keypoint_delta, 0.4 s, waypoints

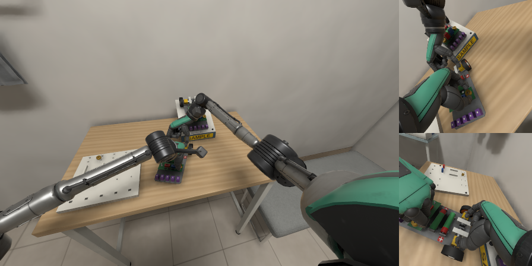R -84 445 471, -4 94 -33, -99 0 12, 37, tips 16 11 124, 15 82 125, 6 43 75, -10 40 66, -21 39 59. L -61 444 351, 1 100 -1, -9 -1 -100, 6, tips 15 -33 124, 16 -65 125, 7 -44 65, -10 -40 58, -22 -40 53. Base. Head -24 34. Camera 1346, 2 63 78, 100 -4 0

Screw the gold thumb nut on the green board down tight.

R502510500493499500502499499t497503500i499499501m500500500r500501500l500500500 L501500501509500510489499494t501486496i502513496m500500503r500500502l501500501 B500500500 E501500
